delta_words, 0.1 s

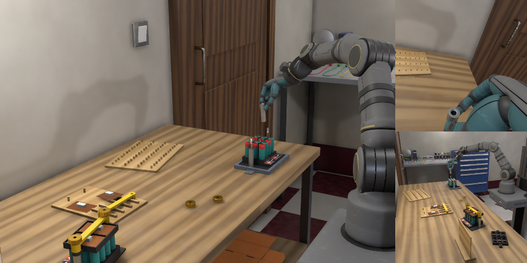R 198 401 1503, -41 89 -21, -46 0 89, 3, tips 14 28 104, 14 49 105, 6 38 53. Base. Camera 573, -1 30 95, 100 3 0

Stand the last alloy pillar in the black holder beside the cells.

R right 19 down 13 away 12 tipnear 1 ccw 2 tipleft 3 close 3t501510497i501491497m500500500
